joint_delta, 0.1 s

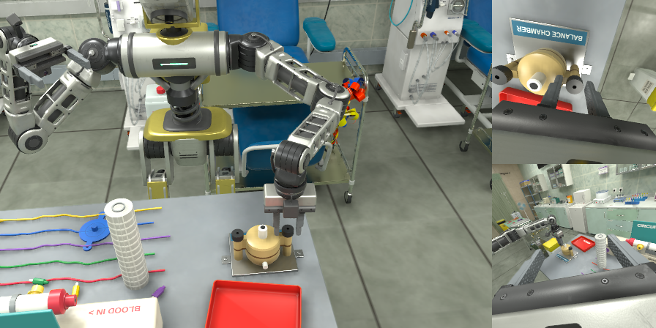R joints 35 41 35 140 -80 90 9, 326 -223 399, 65 75 -13, 75 -66 1, 110. L joints 80 41 -75 73 -100 96 -151, 542 275 91, 0 0 -100, 3 100 0, 39. Torso joints 436. Camera 1296 166 867, -79 2 -61, 3 100 -2

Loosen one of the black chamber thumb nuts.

L503500495499503498383462
